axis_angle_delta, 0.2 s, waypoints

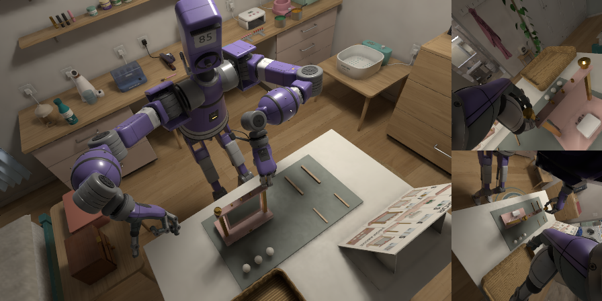R 539 -458 415, 47 -26 -84, -15 92 -37, 96, tips 15 -12 123, 24 106 124, 6 106 126, -10 40 66. L 488 -57 270, 1 0 -100, -95 31 -1, 19, tips 15 -30 124, 23 -64 125, 6 -63 126, -10 -43 56. Base. Camera 935 -371 1087, -60 26 -75, 55 82 -15

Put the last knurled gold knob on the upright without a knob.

right gripper: 9.6; thumb: 0.0 0.0 0.0; index: 0.0 -0.1 0.0; middle: 0.0 0.1 0.0; ring: 0.0 0.0 0.0
left position: 0.0 -0.3 -0.5; rotation: -0.62 -0.69 0.38 0.6; gripper: 0.4; thumb: 0.1 -2.1 -0.7; index: -0.1 1.0 -0.3; middle: 0.0 1.2 -0.5; ring: 0.0 0.0 0.0
base: 0.0 0.0 0.0
